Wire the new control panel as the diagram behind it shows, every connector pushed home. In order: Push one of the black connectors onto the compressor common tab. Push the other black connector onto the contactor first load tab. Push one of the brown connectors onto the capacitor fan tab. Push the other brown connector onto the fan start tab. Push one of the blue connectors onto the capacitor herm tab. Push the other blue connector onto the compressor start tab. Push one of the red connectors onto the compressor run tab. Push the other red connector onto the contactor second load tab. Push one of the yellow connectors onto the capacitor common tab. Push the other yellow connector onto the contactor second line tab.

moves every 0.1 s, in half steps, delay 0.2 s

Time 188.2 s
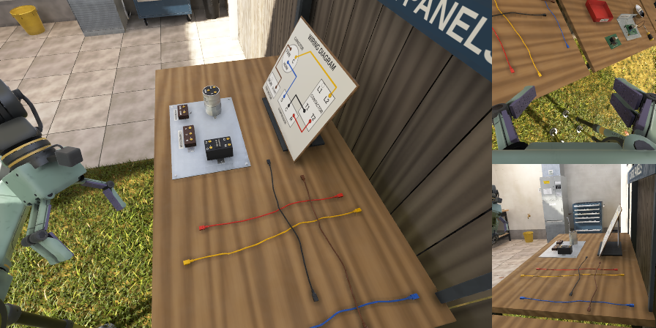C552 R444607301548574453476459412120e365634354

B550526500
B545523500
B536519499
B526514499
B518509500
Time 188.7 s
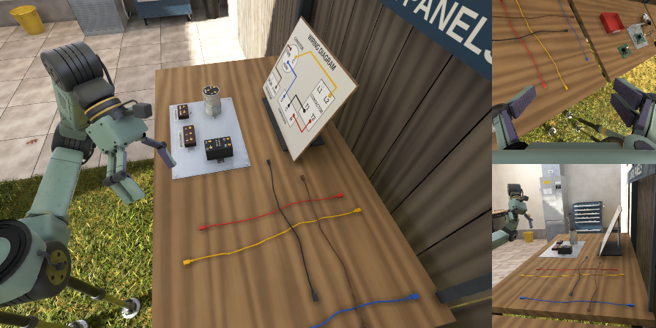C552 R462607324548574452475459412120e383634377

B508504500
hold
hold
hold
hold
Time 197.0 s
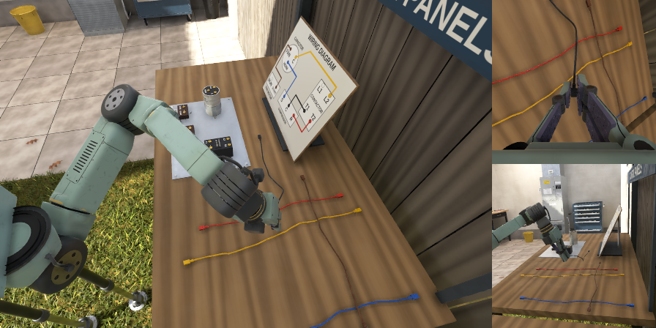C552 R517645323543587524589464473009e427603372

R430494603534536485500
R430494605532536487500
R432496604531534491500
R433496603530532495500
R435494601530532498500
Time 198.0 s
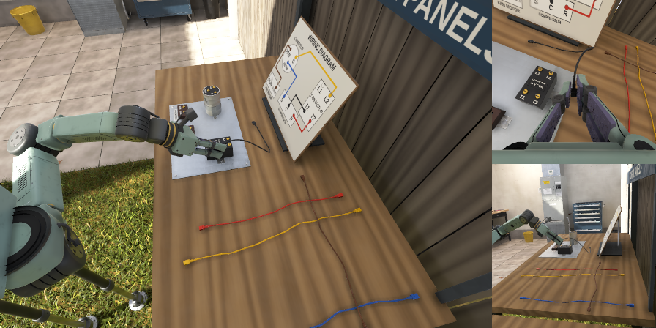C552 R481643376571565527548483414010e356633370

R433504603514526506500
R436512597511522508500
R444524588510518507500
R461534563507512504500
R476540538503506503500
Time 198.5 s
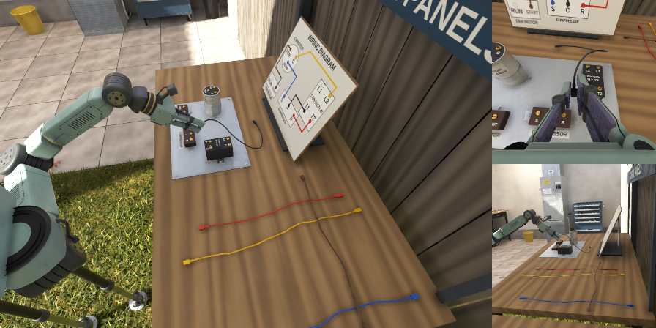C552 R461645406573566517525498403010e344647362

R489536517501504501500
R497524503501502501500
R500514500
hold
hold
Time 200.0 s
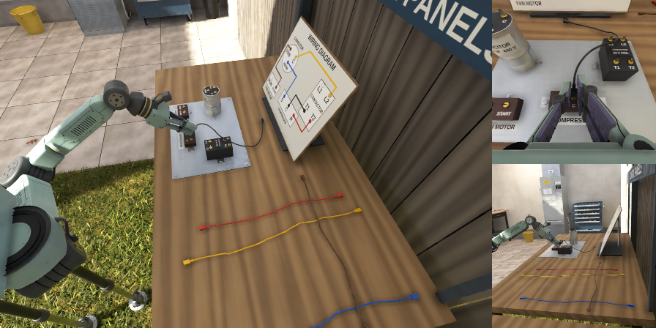C552 R454657412572568516522500402010e342655358

R489500497493498524500
R487500499493498527500
R489500497495500526500
R489502497495500526500
R489504497493500524500
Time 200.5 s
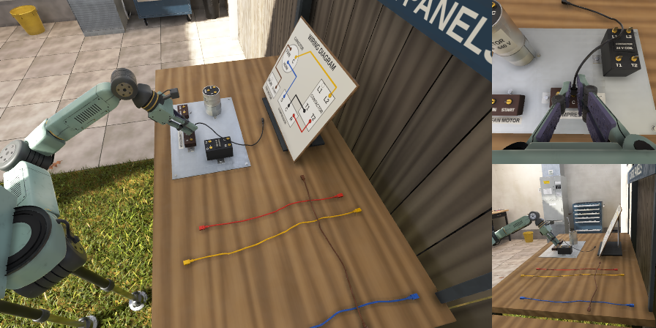C552 R454656412556582513522500402010e347640364

R490504499495500517500
hold
hold
hold
R499506499
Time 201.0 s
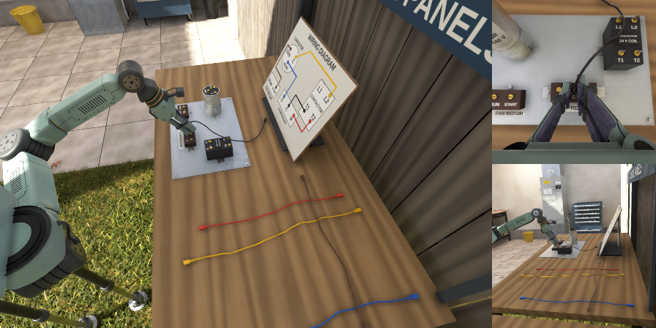C552 R453656412547588510521500402010e349635366

R500510500
R500516500
R500520500
R500522500
R500522500
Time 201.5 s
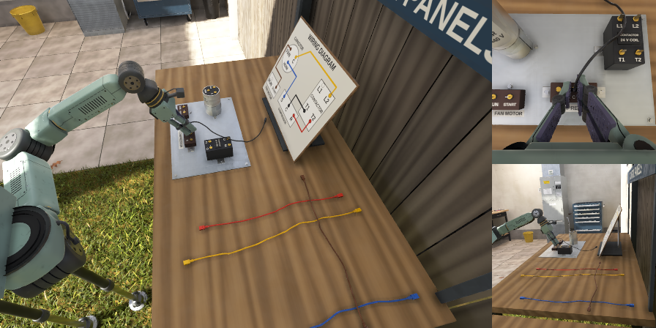C552 R453658412547588510522500402010e349635366

R500524500
hold
hold
R500512500499500501500
R500502500
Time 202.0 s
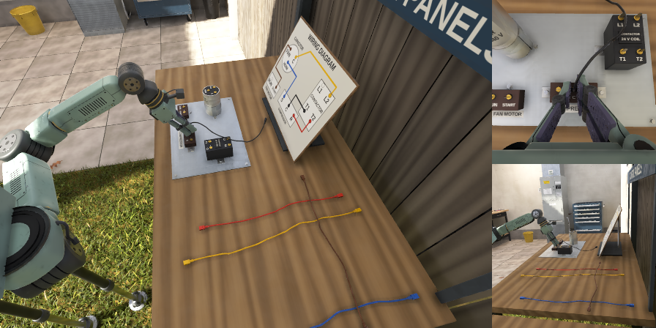C552 R453658412547587511522500402009e349636366

R500500500
R500500500500500500500
hold
hold
hold
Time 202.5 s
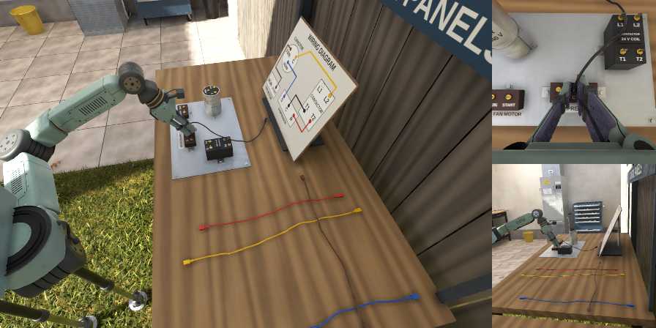C552 R453658412547588510521500402010e349635366

hold
hold
R500500500500500500518
hold
hold
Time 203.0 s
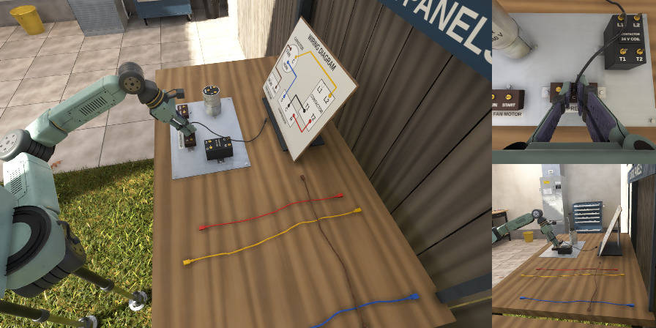C552 R453658412547588510521500402011e349635366

hold
hold
hold
R497496500
R490482499
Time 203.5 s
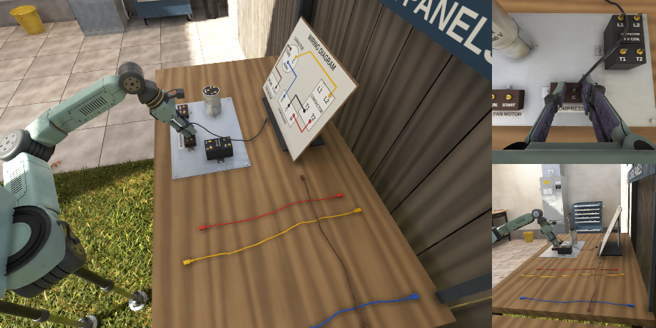C552 R453658412547588510521500402028e349635366

R482460496
R473434493501500496500
R470414493503500489500
R474402495503500483500
R480398497503500480500
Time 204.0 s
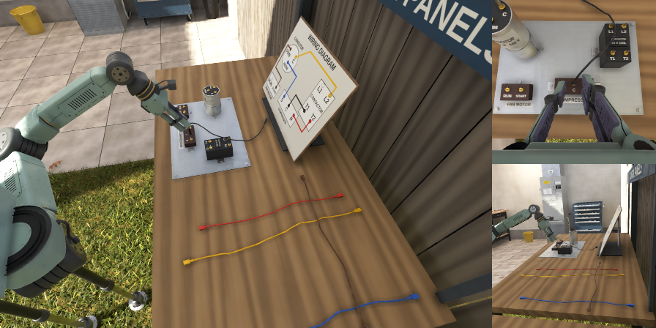C552 R448644410551585512522500402028e346631363

R489410497503502483500
R494426500503502486500
R499446499501500490500
R500468500
hold
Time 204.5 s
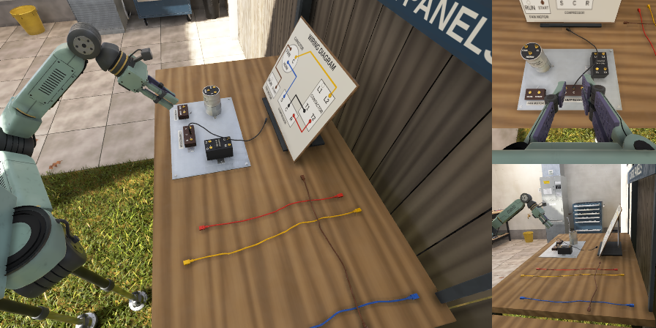C552 R444622410562577513521500402028e344626362

R501496501
R500500500
hold
B501501500
B504506500
B510516500
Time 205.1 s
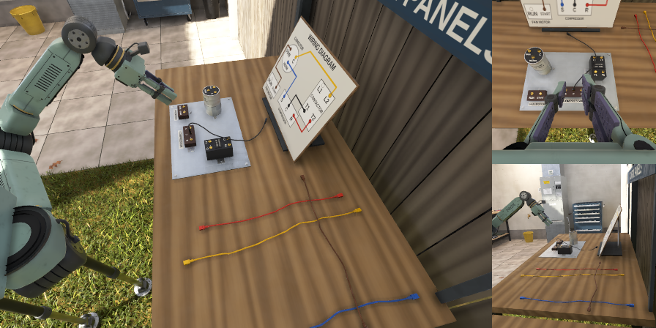C552 R445620410562577513521500402028e345625362

B517525500
B520529500
B520529500
B517525500
B511517500
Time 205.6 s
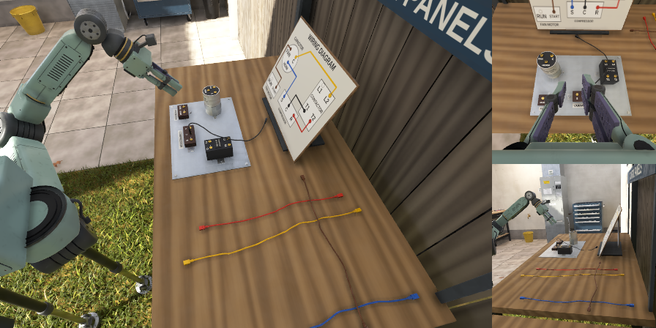C552 R447620425562577513521500402028e347625377

hold
R499496496501500499500
R500498497
hold
hold
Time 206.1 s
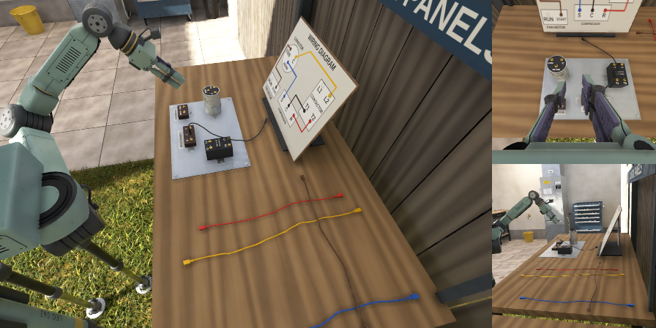C552 R448620429563577513521500402028e348625382

hold
R503500500501502501500
R521508498510508504500
R541516495523516508500
R559524494538528515500
R571530494550538524500
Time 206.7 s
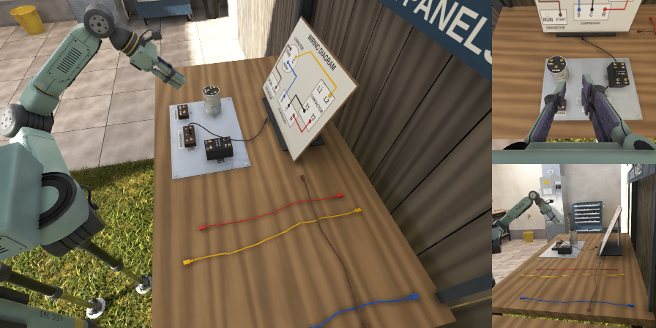C552 R451621429562577515517505402028e350625383

R572530492551546528500
R569528492551550531500
R562526494550550532500
R559526494546552533500
R558524495540554534500
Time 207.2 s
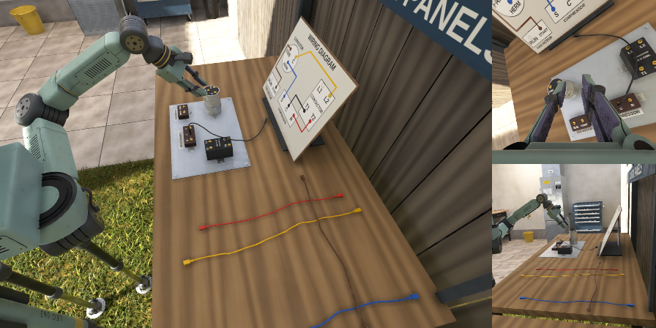C552 R470629428551581528472547416028e362619390

R555524495536554535500
R554524497534554536500
R554524497530558538500
R554522497526558536500
R555524498522560538500
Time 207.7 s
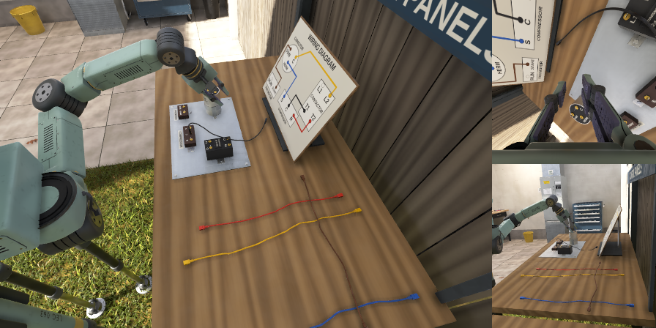C552 R485636427539585535422551464028e378612395

R557524499517562537500
R559524499513564535500
R561524501510564532500
R565524499507564532500
R564526501505558527500
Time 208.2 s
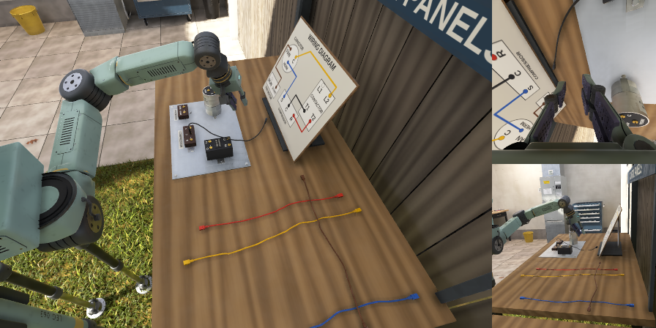C552 R501642426528591530405521523028e400609398

R564524501500550523500
R548520502499536516500
R534512500499522507500
R516506501500510503500
R506502500
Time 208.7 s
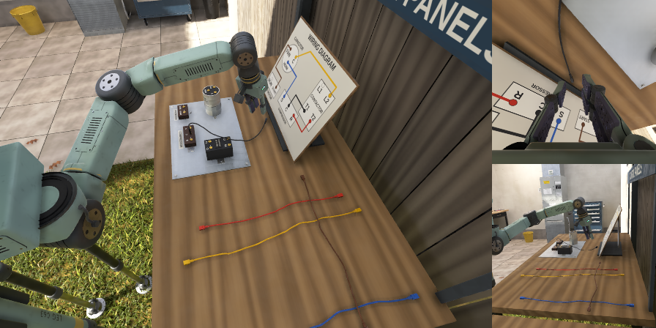C552 R516648427519596520422503562028e418610397

hold
hold
R506512506493494504491
R511530514483486511500
R519550518476480519500
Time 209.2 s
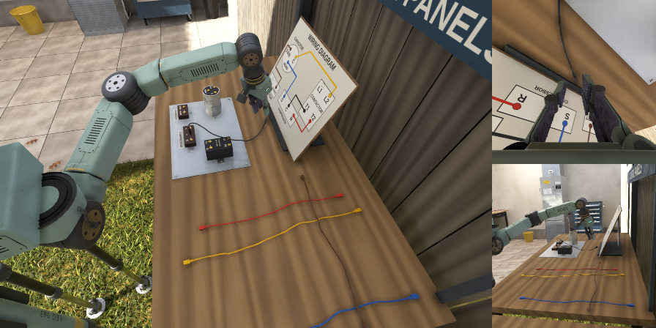C552 R518649427519596519424502565028e422611397

R520560520473478522500
R514554514480484517500
R507542507490492510500
R501526504497496503500
R501518501
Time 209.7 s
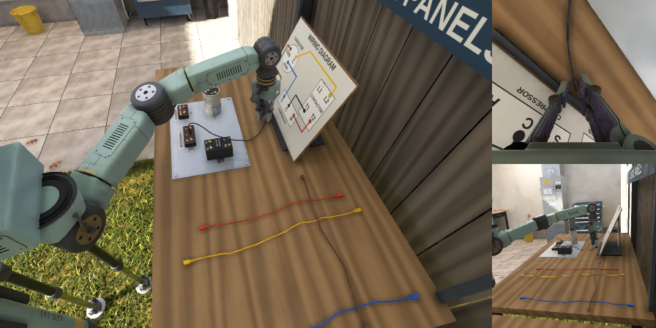C552 R522662431501600501415501552019e442618392

R500510500
R500504500
hold
hold
R500500500500500500481
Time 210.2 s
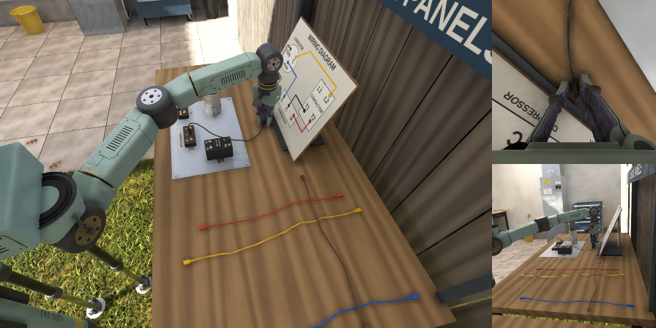C552 R522666431501600500414501551019e442619392

hold
hold
hold
hold
hold
hold
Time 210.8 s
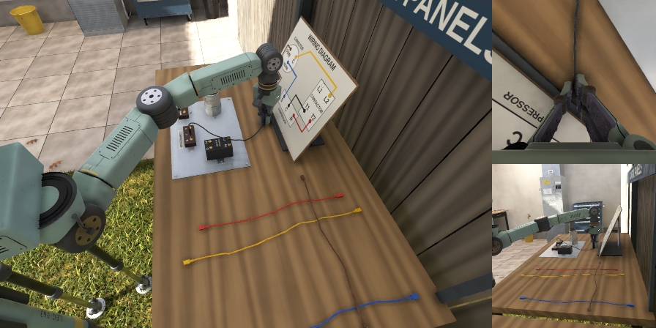C552 R522666431501600500414501551006e442619392

hold
hold
hold
R479488496
R459472491501498499500
R445446485508490489500
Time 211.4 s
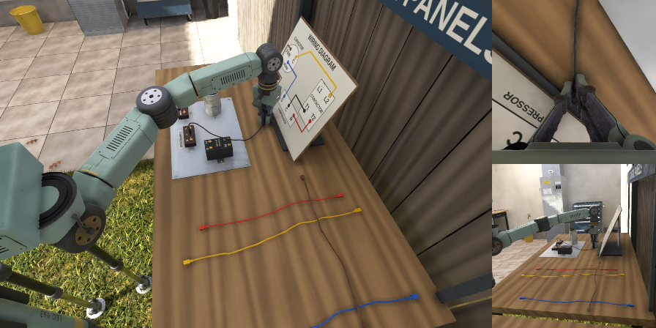C552 R521665431501600500414501551006e439619393

R438428478518482479500
R427426460515470470500
R419432440502462463500e343488512
R419448426478458471500
R421462423452458481500
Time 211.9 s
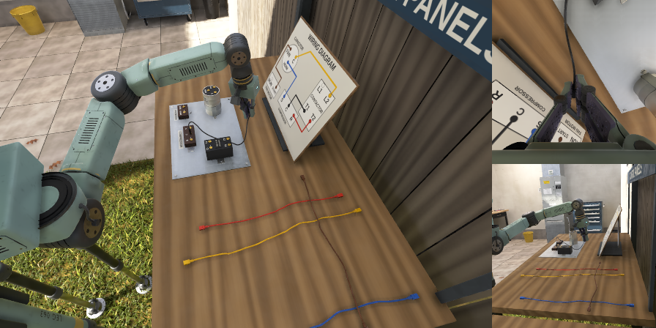C552 R505650424518598513407512536006e412612398

R430472429433466494500
R440478438424474504500
R449482447422482514500
R450486451422486519500
R451494452427492521500e499524504
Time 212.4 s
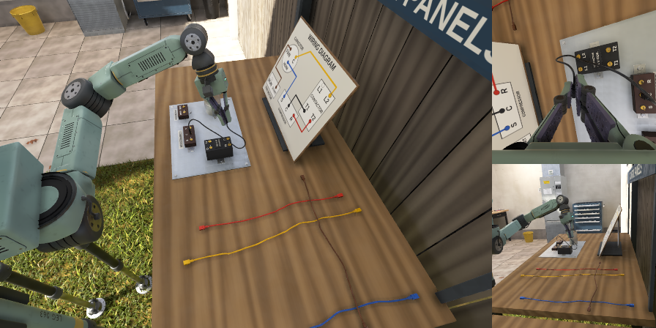C552 R484640404527591467404525490006e388619399

R454506455432496521500e490520502
R467520465452498515500
R480532478472500509500
R490530490487500504500
R497524497
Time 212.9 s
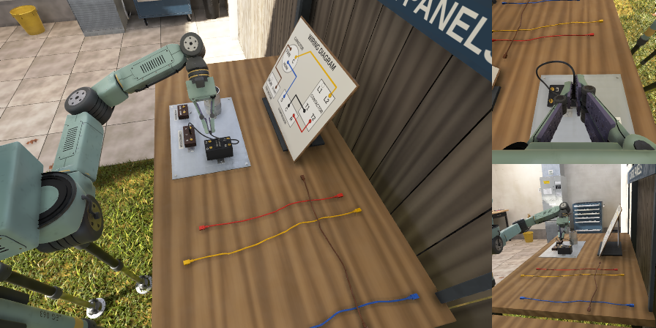C552 R475642394518568429402503478006e386625400

R500514500
R500506500
hold
hold
R501508501
R500516503
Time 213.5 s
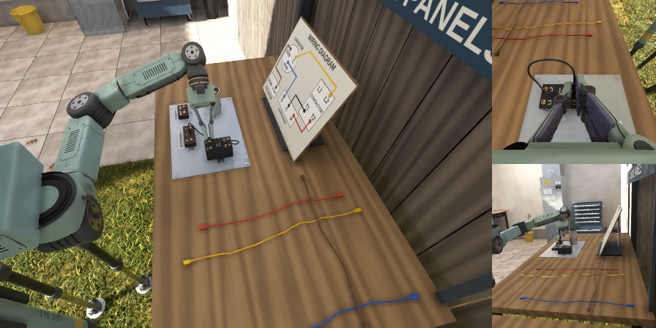C552 R474647393517566427402501478006e385630400

R500516503
R500512500
R500510500
R500508500503500503500
R500504506516500504500
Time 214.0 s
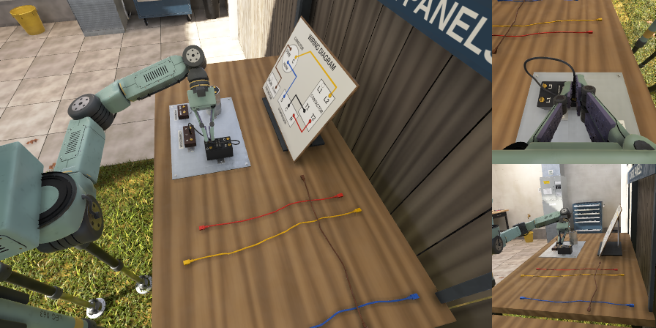C552 R474650393517566427402501478006e385632400

R499502510533500507500
R499500513540500508500e493446493
R499502510540498508500e490442490
R499502513541498509500
R499502513543498508500
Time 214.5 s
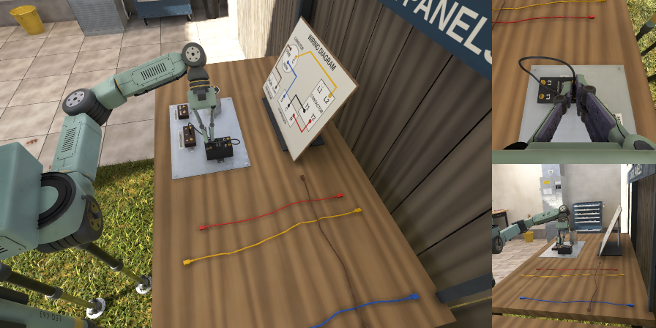C552 R474650394513581443402501479006e384622398

R499504510541498509500
R499504510540500508500
R500504508526500505500
hold
hold
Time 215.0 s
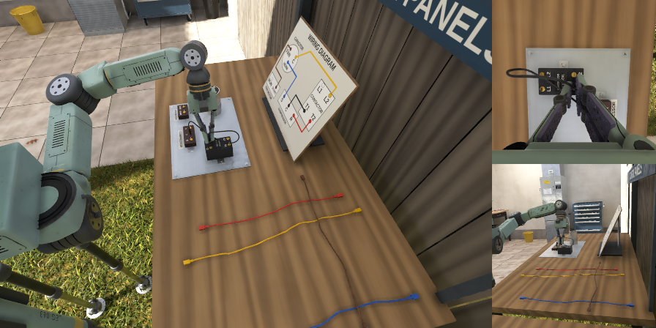C552 R474650395506596474402501479006e383610396

R500506506
R500510503
R500514503
R500520503
R500526503
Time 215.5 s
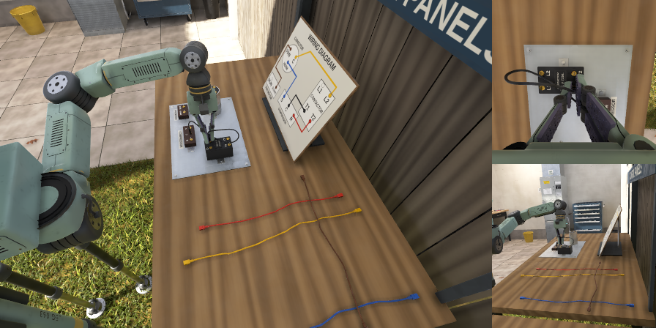C552 R474650395506597476402501479006e383610396

R500526503
hold
hold
hold
R500510500500500500500
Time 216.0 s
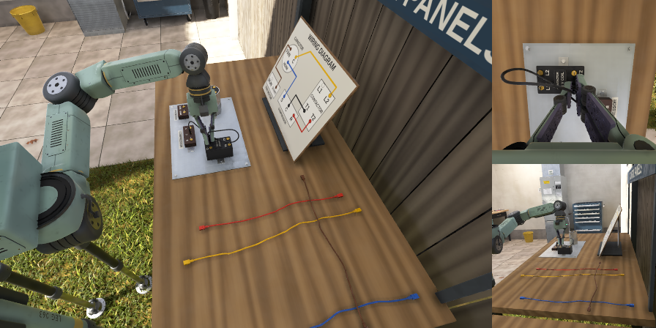C552 R474651395506597477402501478006e382611396

R500502500500500497500
R500500500
hold
hold
R500500500500500500522
hold
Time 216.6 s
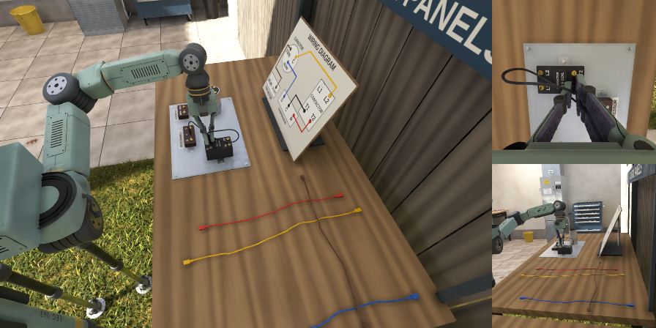C552 R473651395507597477402502479006e382611396

hold
hold
hold
hold
R500486503
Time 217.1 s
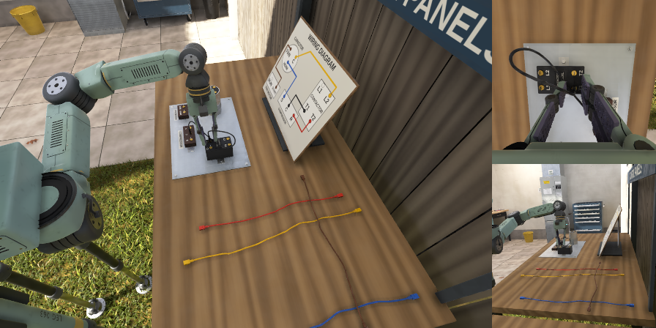C552 R473651395507597477402502479028e382611396

R500462506
R517442500510498493500
R547432487525496480500
R576450465539496468500
R600486447548494463500e517490500
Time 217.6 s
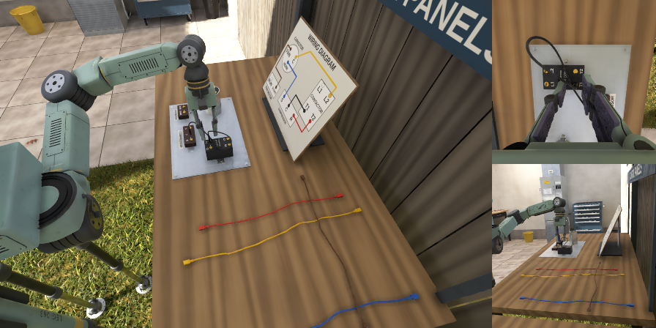C552 R475644395510597479403505478028e382607395

R611514438545494463500e538498507
R615524434539496466500e569508515
R615524434529498476500e601504514
R617524435517498489500e630516513
R617522438504500501500e648516500
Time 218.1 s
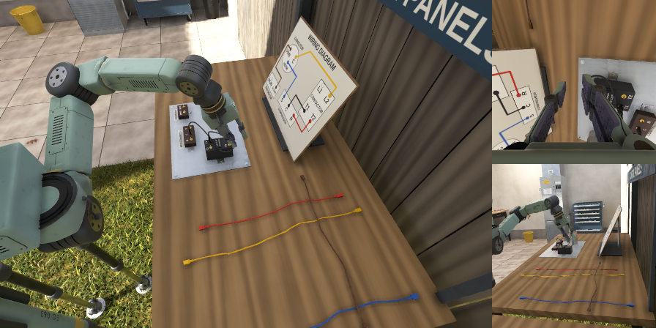C552 R504641380541589520412544484028e398603396

R620522438492502511500e654512483
R614520444483502517500e644502467
R603518449480502520500e630506459
R580514461483502517500e604514462
R553512474489502511500e568512471
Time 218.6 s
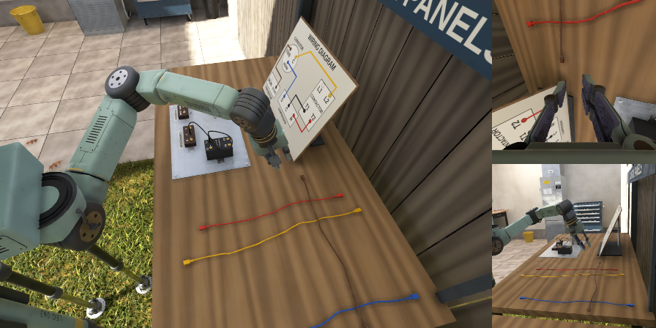C552 R535646364534593517408536483028e437605390

R531508486493500504500
hold
R501502499500500500500
hold
hold
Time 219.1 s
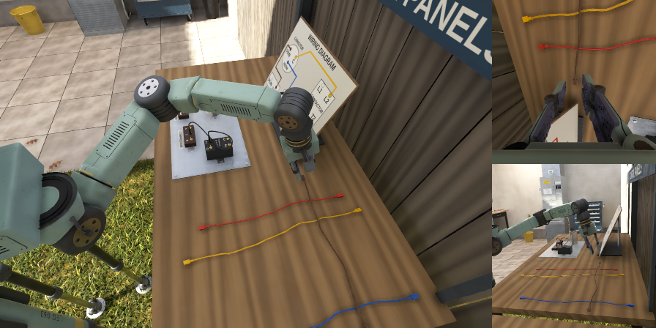C552 R546648359527596509406528481028e447607386

R509518508496500513500
R516540515492502526500
R521560518488502533500
R521568518488500533500
R513556513493500521500
